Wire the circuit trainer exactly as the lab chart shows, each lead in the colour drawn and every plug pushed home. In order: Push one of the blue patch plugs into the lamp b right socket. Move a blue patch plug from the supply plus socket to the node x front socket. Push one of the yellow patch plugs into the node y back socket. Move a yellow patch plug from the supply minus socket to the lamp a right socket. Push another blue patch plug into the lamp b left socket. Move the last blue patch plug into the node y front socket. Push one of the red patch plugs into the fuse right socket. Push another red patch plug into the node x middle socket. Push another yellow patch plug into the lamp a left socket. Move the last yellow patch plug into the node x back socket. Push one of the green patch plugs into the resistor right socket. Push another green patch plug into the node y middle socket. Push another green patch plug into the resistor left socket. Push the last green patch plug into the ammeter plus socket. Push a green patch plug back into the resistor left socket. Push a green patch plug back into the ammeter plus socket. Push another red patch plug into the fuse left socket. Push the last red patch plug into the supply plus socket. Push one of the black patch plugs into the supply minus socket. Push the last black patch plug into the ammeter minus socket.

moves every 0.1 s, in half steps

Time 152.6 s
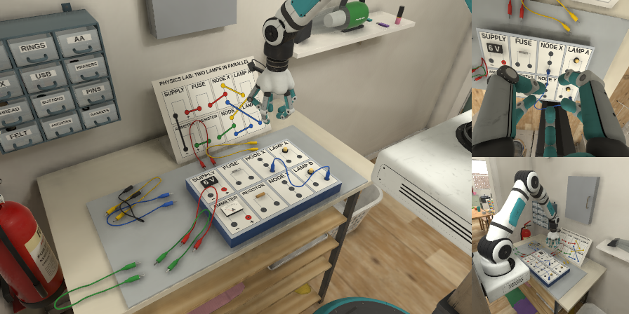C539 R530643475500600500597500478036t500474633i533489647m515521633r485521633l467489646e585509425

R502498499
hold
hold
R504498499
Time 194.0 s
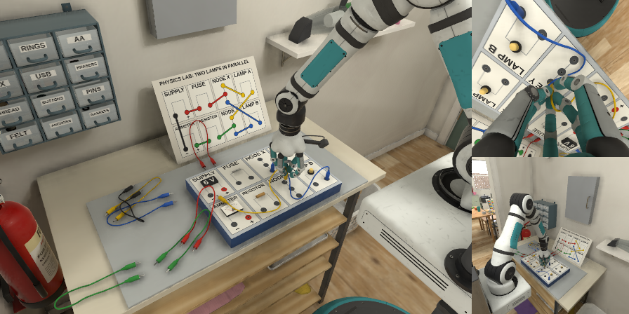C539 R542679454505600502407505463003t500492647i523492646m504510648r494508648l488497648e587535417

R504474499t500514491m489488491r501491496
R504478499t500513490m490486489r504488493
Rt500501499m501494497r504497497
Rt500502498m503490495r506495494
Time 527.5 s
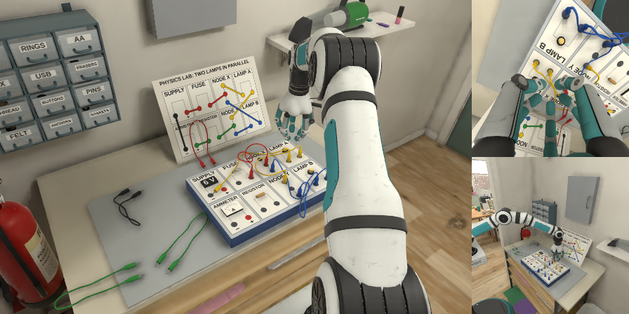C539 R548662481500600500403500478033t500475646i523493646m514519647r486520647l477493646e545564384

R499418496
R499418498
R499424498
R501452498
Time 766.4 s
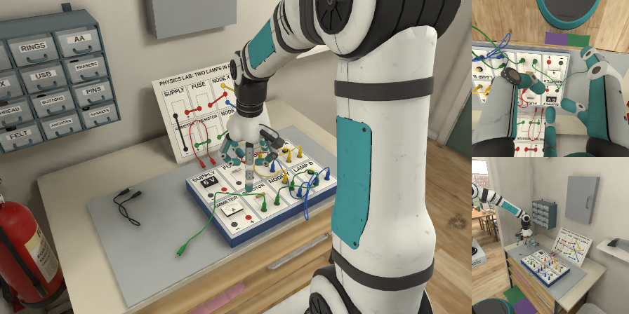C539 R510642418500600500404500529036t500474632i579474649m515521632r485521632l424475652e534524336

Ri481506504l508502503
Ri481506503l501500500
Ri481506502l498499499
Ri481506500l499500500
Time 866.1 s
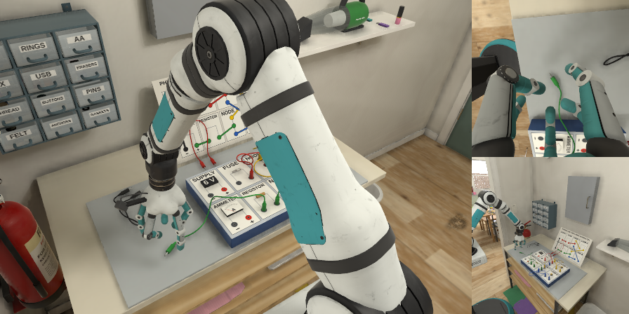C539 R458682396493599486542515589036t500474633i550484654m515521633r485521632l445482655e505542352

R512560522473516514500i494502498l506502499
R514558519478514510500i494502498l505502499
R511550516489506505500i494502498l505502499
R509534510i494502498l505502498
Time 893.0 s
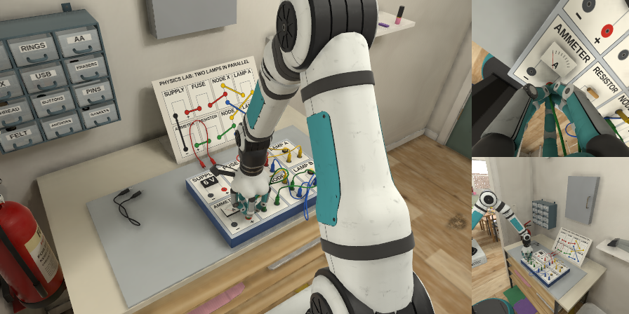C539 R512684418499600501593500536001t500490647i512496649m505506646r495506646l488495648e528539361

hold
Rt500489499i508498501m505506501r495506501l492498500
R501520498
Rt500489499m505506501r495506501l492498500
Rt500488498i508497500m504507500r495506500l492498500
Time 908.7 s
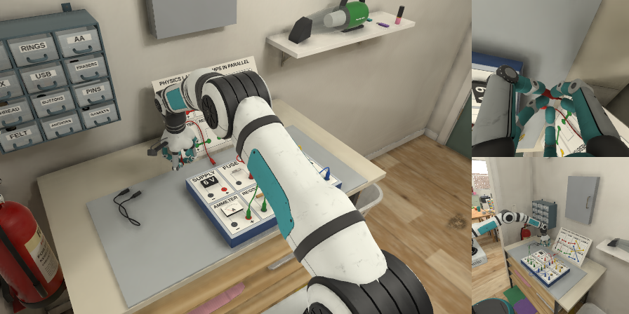C539 R459686472502598517510483598036t500474633i512498640m515521633r485521632l490499640e502579381

R452498418498532501500
R467502412498534501500
R481508408500534500500
R494510404500532500500
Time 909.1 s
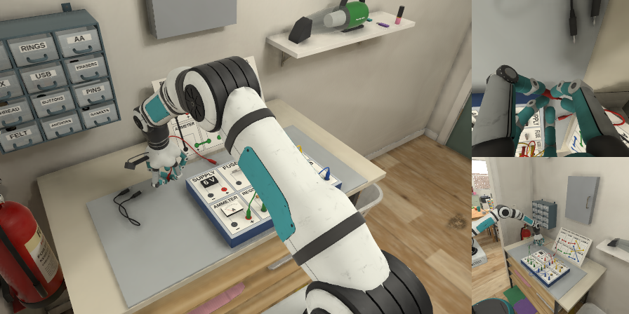C539 R450687451506598516536483592036t500474633i512498640m515521633r485521632l490499640e497570373

R501514404500532500500
R504520408500528500500
R501528413500524500500
R501534427500518500500
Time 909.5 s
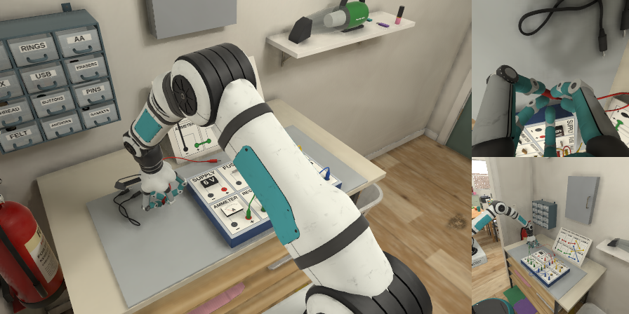C539 R450692432509598515554482583036t500474633i512498640m515521633r485521632l490499640e494562365

R503538443498510501500
R504534462498504501500
R503528474
R503516487
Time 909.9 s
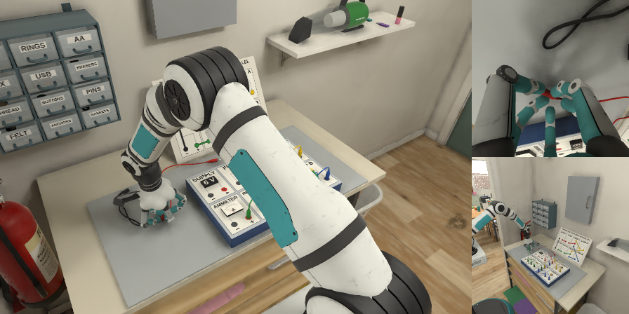C539 R451700424510598514556483581036t500474633i512498640m515521633r485521632l490499640e492563364

hold
R502496499
hold
hold
hold
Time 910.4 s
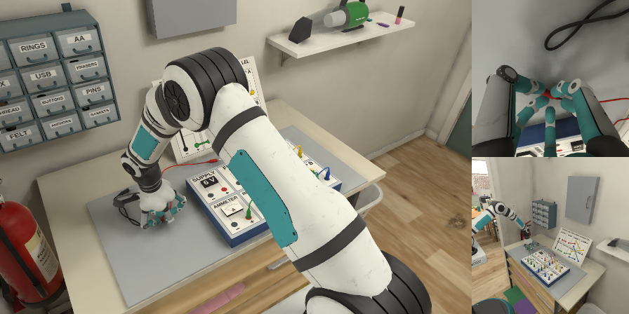C539 R451700424510599514556483581036t500474633i512498640m515521633r485521632l490499640e492563364

R502502499500486500500
R502508499500472500500
R504510499500468500500
R504508499500470500500
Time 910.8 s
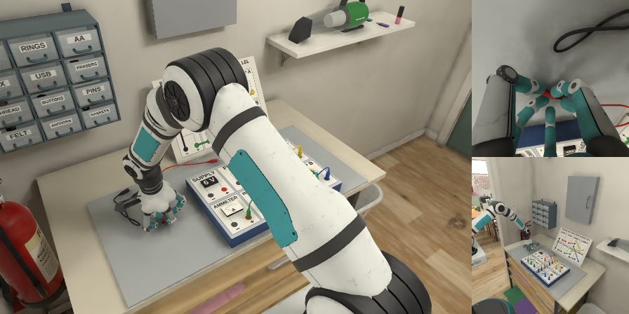C539 R450701424507598516542483589036t500474633i512498640m515521633r485521632l490499640e492563364

R504502499500482500500
hold
hold
R502498499
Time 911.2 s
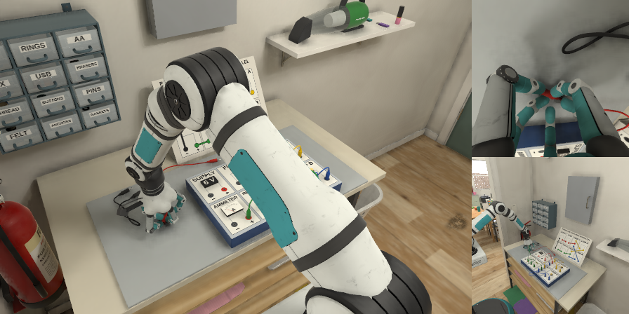C539 R451702424506598516535483592036t500474633i512498640m515521633r485521632l490499640e492563364

hold
Ri506498499l494498500
Ri507497500l493497500
Ri507496500l493496500
Ri507497499l493496499
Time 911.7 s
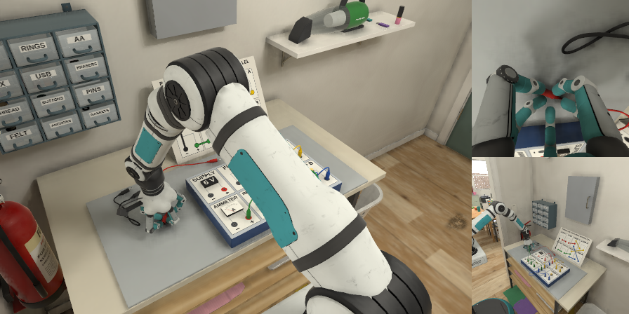C539 R451702424506598516535483592036t500474633i518495640m515521633r485521632l484496639e492563364

Ri511496503l489495503
Ri515495505l485495506
Ri511496505
Ri510496505l490497505
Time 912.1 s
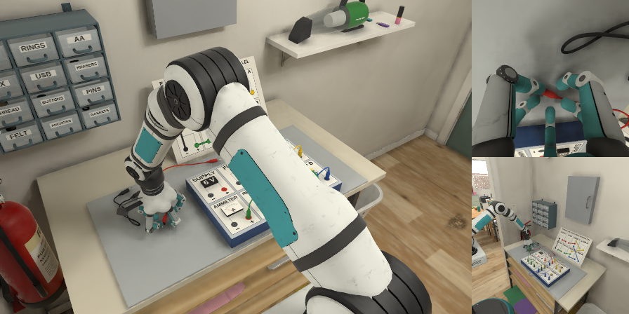C539 R450701424506598516535483592036t500474633i528491643m515521633r485521632l474492643e492563364

Ri510496504l488496505
Ri511495504l486495505
Ri512495504l483494504
Ri511495504l483494504
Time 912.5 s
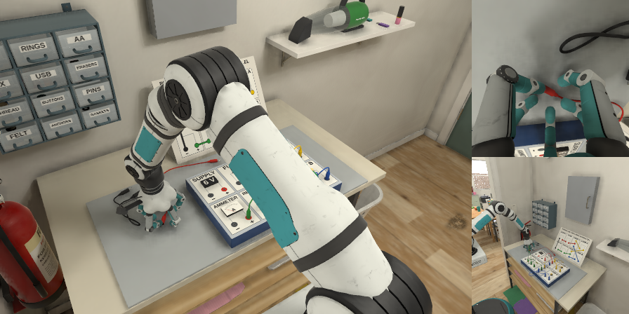C539 R450701424506598516535483592036t500474633i532489645m515521633r485521632l469490645e492563364

Ri510496504l483494504
R505506496500498500500i509497503l486495503
R505496496496494499500
R506486498489490499500
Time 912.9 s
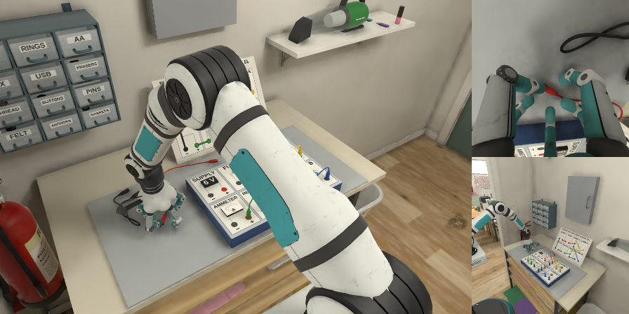C539 R450700424506599516534483592036t500474633i534489646m515521633r485521632l463488646e492562364

R502482501479478500500i496501499l509503499
R503480503466464499500l512504498
R501484504461460500500i493502499l511504499
R499490502474474503500
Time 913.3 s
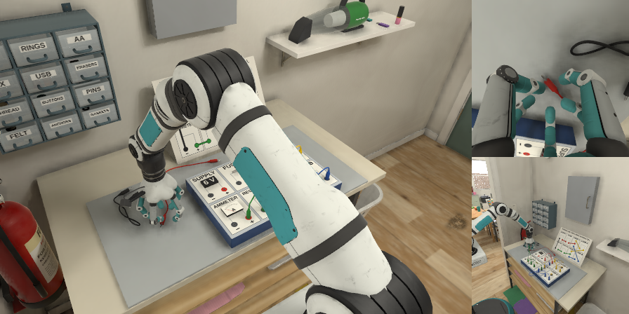C539 R450697424506600495512504599036t500474633i534489646m515521633r485521632l466489646e494566368

hold
hold
R500492506478476504500
R495488514457454510500
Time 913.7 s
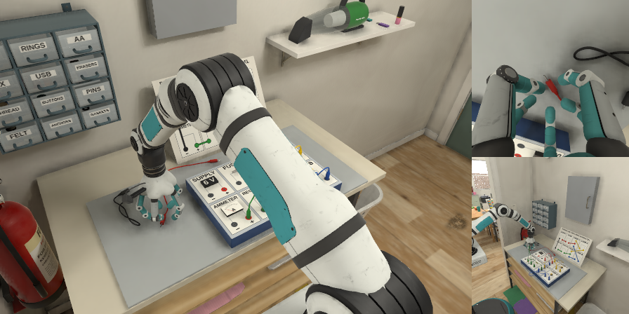C539 R450696424505599486501514599036t500474633i533489647m515521633r485521632l467490647e495569371

R497492513465464510500
R501496504485486504500
hold
R503498497
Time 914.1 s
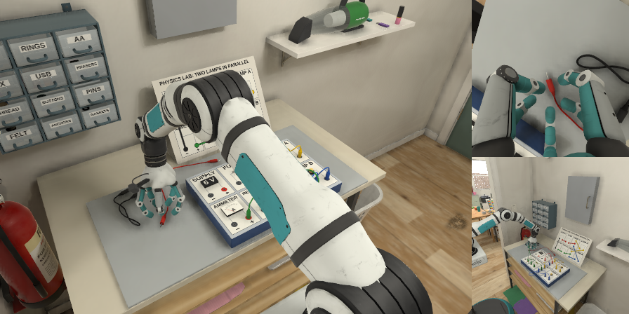C539 R449695425505596471484529594036t500474633i533489647m515521633r485521632l467490647e495577375

hold
hold
R502500501
hold
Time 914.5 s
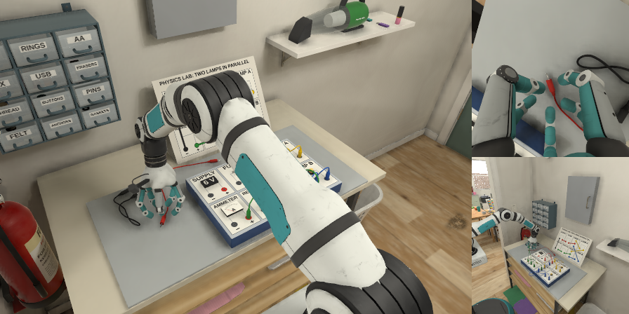C539 R449695425504596471485529594036t500474633i533489647m515521633r485521632l467490647e495577375

hold
hold
R504498499500526500500
R506496498500548500500
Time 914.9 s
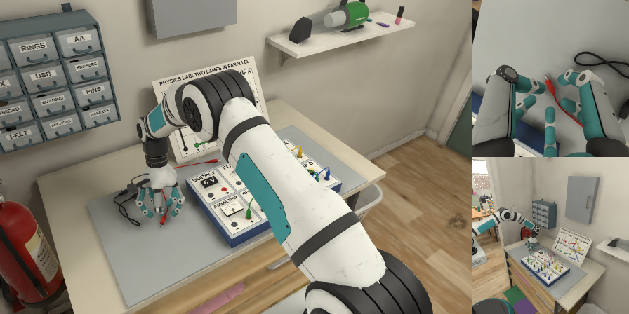C539 R449695425501596471497529596036t500474633i533489647m515521633r485521632l467490647e496577375

R506496498500536500500
hold
hold
hold
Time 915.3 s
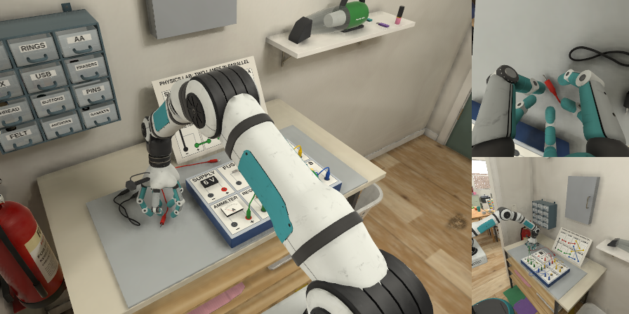C539 R449695425498596471507529595036t500474633i533489647m515521633r485521632l467490647e497575375

R503502497
R501504496
R501504498
R502500499
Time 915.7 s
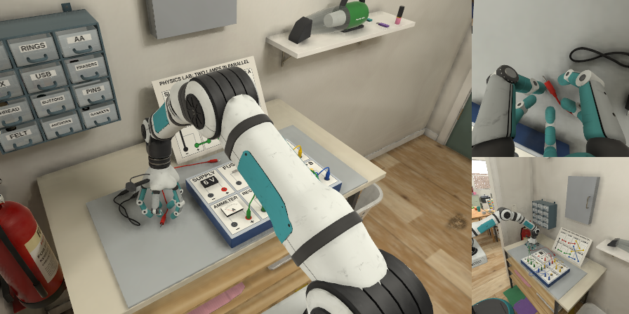C539 R449696425498596471507529595036t500474633i533489647m515521633r485521632l467490647e497575375

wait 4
R502496499
hold
hold
hold
Ri499501500l502500500
Ri498501500
Ri496502499l504501499
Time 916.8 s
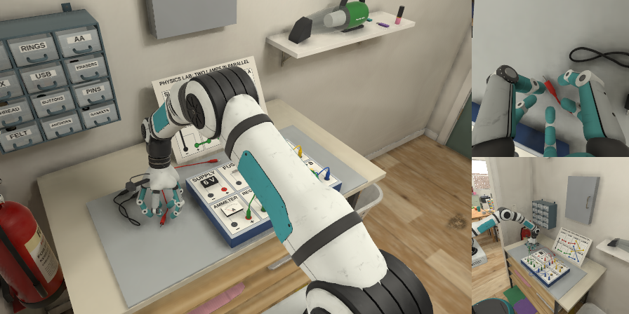C539 R449696425498596471506529595036t500474633i532489647m515521633r485521632l468490647e497575375

Rl504501499
Ri496501499l504501499
Ri496501499l504501499
Ri496501499l504501499
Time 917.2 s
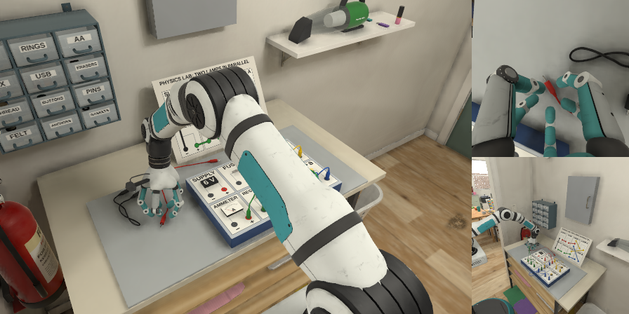C539 R449696425498596471506529595036t500474633i528491646m515521633r485521632l472491646e497575375

Ri496501499l504501499
Ri496501498l504501498
Ri496501498l504501498
Ri496501498l504502498
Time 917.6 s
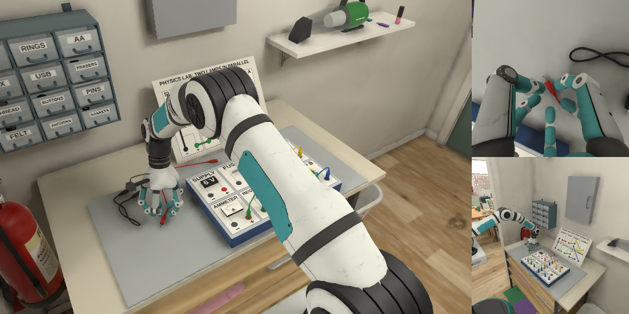C539 R449696425498596471506529595036t500474633i523492644m515521633r485521632l477492644e497575375

Ri496501498l504502498
R503500497
R503508497i497501499l503501499
R502516499i498501499l503501499
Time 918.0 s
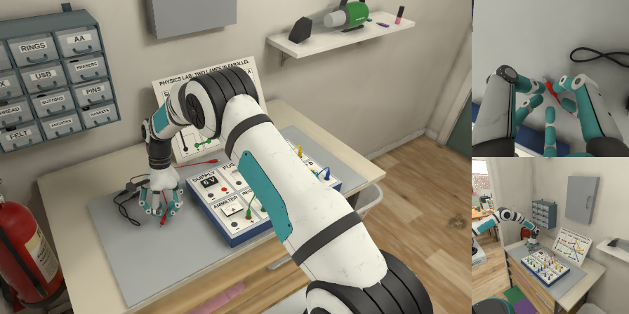C539 R449697425498596471506529595036t500474633i520493642m515521633r485521632l480494642e497575375

R502520499i498501499
R502518499i498501499l503501499
R502512499
R502508499i498501500l503501499
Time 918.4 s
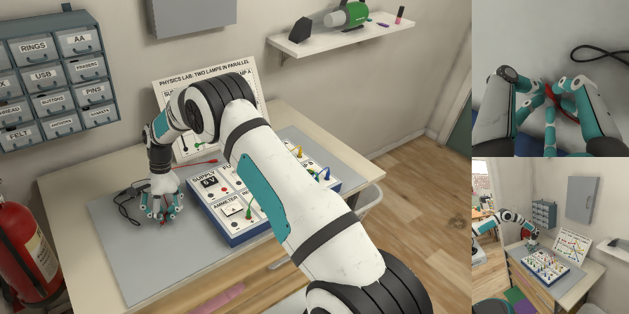C539 R449701425498596471506529595036t500474633i518494641m515521633r485521632l483495641e496578376

Ri498501500l503501499
R504500499i498501499
R504500499i498501499l503501499
Ri497501499l503501499
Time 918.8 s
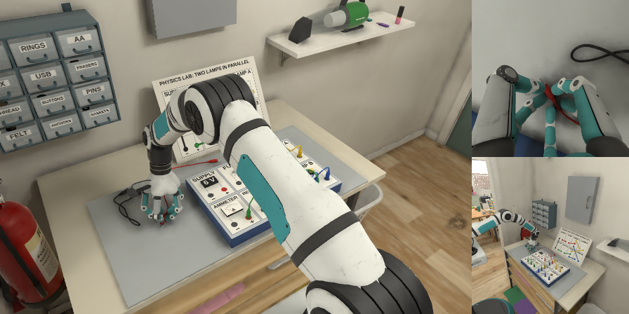C539 R449702425498596471506529595036t500474633i516495640m515521633r485521632l486496640e496579377

Rl503501499
R502500499l503501499
Ri498501499l503501498
Ri498501499
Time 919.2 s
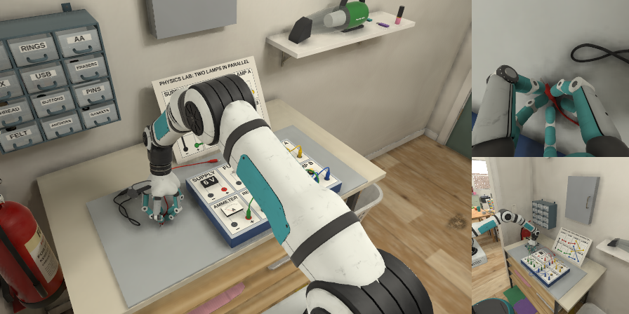C539 R449702425498596471506529595036t500474633i513496640m515521633r485521632l489497639e496579377

Ri497501498l503501498
R502500499i497500498
hold
Ri498500499
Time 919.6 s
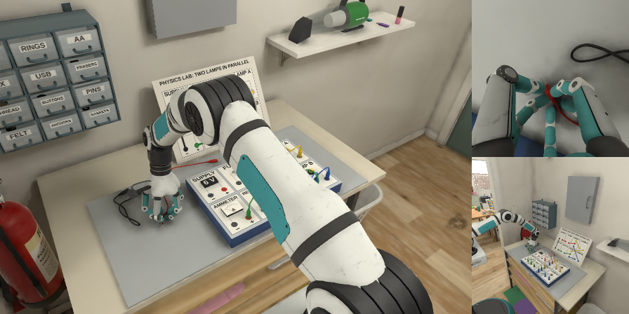C539 R449702425498596471506529595036t500474633i513496639m515521633r485521632l490497638e496579377

Rl501500499
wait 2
R502500499i499500500
R504504499
R504504499
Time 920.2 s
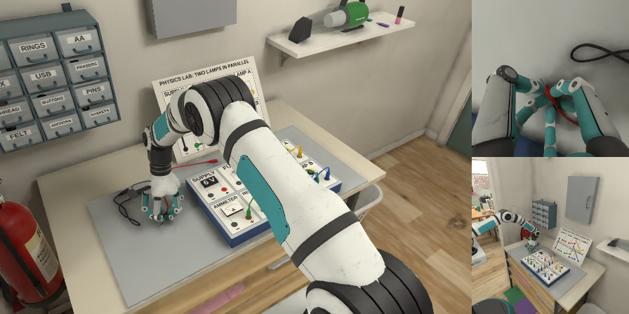C539 R449703425498596471506529595036t500474633i513496639m515521633r485521632l490497638e496580377

hold
R502504499
Rl501501500
hold
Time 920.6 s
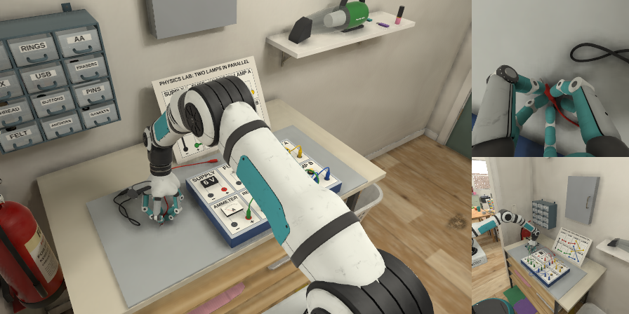C539 R449703425498596471506529595036t500474633i513496639m515521633r485521632l490496638e496580377

R503502497
hold
Ri492503500l508503499
Ri490503496l510503495
hold
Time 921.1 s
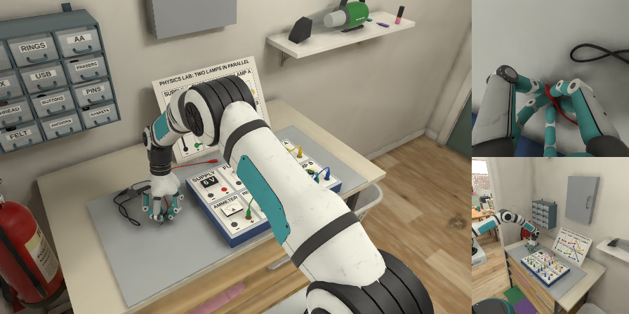C539 R449702425498596471506529595036t500474633i512497641m515521633r485521632l490497639e496580377

Ri490503494l511503493
hold
Ri490502495
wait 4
R504498499
R504486499
R504470499
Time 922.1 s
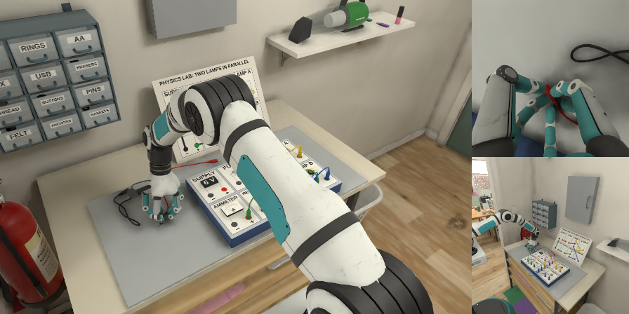C539 R449702425498596471506529595036t500474633i512498641m515521633r485521632l491498640e496579376

R504456499
R504452499
R502456499
R502472499
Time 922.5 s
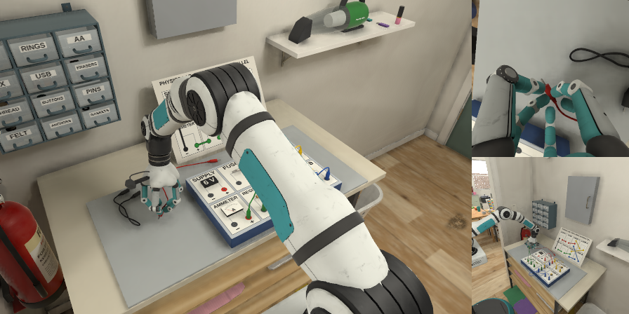C539 R449693425498596471506529595036t500474633i512498641m515521633r485521632l491499640e497573375

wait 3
Rm501501504r500501504
hold
Rm501502504r499501504
Rm502503504r498502504
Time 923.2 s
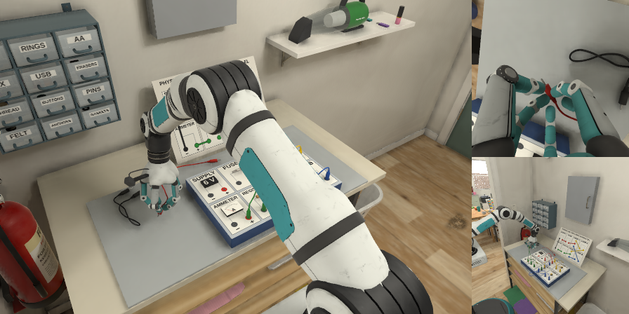C539 R449691425498596471506529595039t500474633i512498641m517523638r484523637l491499640e498572374

Rm502503504r498503504
Rm502503504r498503504
Rm502503504r498503504
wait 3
Rm503504504r497504504
hold
Rr497504503
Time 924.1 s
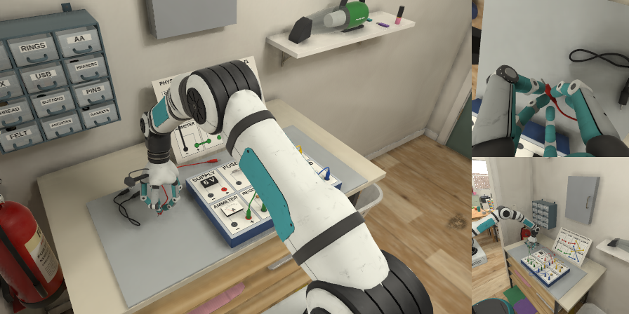C539 R449691425498596471506529595051t500474633i512498641m522530646r478530646l491499640e498572374

hold
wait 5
Rm495494502r505494502
hold
Rm495494502r505494502
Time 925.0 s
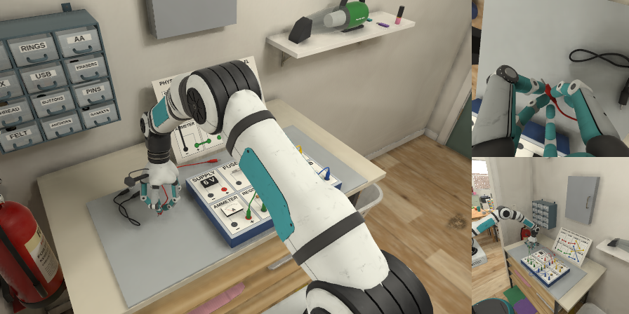C539 R449691425498596471506529595048t500474633i512498641m520528649r480528648l491499640e498572374

Rm495493501r504493501
Rm495493501r504493501
Rm495493501r504493501
Rm495493500r505493500
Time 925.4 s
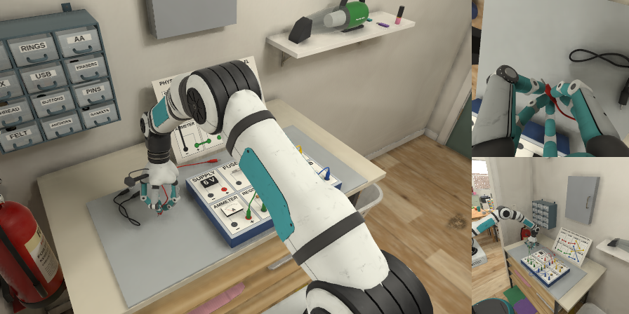C539 R449691425498596471506529595035t500474633i512498641m514520651r485520650l491499640e498572374

hold
hold
hold
hold
Rm493490497r506492498
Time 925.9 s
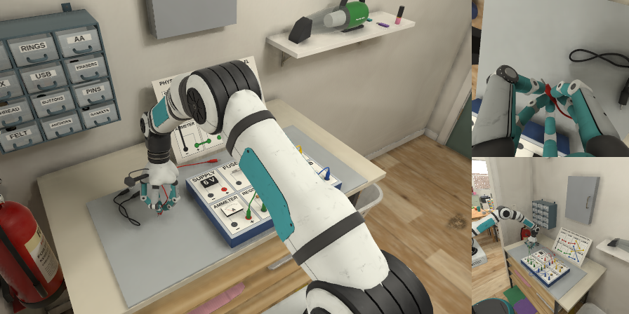C539 R449691425498596471506529595028t500474633i512498641m511516650r488516649l491499640e498572374

hold
Rr506492498
Rm493490495r506492497
Rm493490494r509490495l511503492
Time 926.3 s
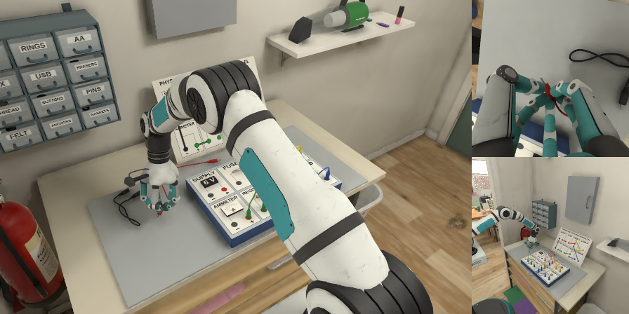C539 R449691425498596471506529595019t500474633i512497642m508510649r492510649l491497640e498572374

Rm493491494r509491494l511504492
hold
hold
hold
